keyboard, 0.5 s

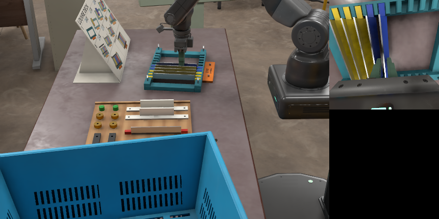R 49 902 1815, 0 100 0, 14 0 99, 14. Base. Camera 951, -1 53 85, 100 2 0

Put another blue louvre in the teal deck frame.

> a2 r35 s22
